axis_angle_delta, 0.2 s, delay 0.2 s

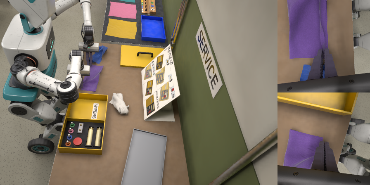R 308 -117 21, 0 0 -100, -100 2 0, 2. L 352 87 18, -1 -13 -99, -100 2 1, 6. Base. Camera 471 -1063 1131, 15 62 -77, 99 -8 13

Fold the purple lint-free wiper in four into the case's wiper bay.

right position: 0.3 -0.1 0.3; rotation: 1.00 0.00 -0.06 0.3; gripper: 0.0
left position: 0.1 0.0 0.5; gripper: 0.1
base: 0.0 0.0 0.0
